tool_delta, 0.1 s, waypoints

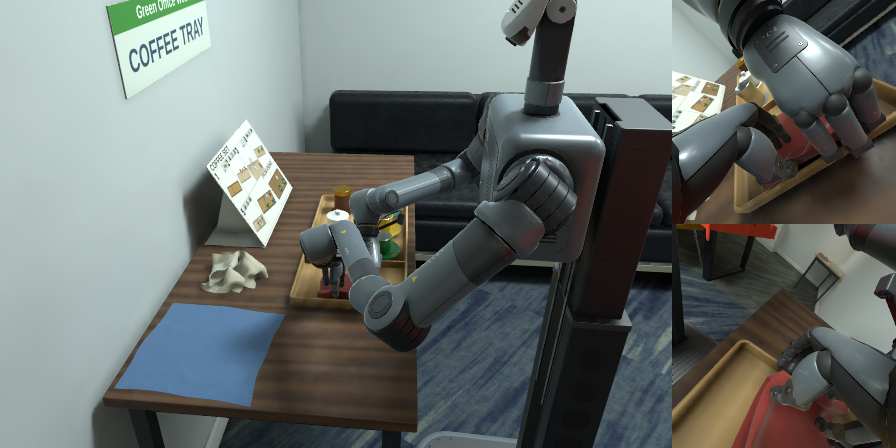R 78 823 1124, 4 100 -1, -12 0 -99, 30, tips 17 24 124, 26 69 125, 6 70 125, -15 71 121. L -14 823 1139, 5 100 -1, -13 -1 -99, 29, tips 17 -25 124, 26 -70 125, 6 -70 124, -15 -70 121. Base. Camera 868, -1 49 87, 100 2 0

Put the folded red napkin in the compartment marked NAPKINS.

R501508492500500501508t500500500i501509501m500506501r500501500 L500508489500500501509t500510501i500501501m500500500r500500500 B500500501
